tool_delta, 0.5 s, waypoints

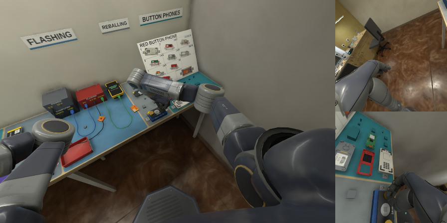R -35 541 464, -8 100 0, 99 8 14, 0, tips 12 41 123, 22 47 121, 6 54 121, -10 42 59, -22 41 54. L -466 340 -147, -2 100 2, 35 -1 94, 96, tips 15 12 123, 21 -106 124, 4 -106 125, -13 -107 122, -28 -104 102. Base. Head -19 52. Camera 592, 0 78 62, 100 0 0

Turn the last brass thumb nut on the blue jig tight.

R498498501501499500508t504494502i502513504m500507504r500499502l500499503 L501501500 B500500501 E501500
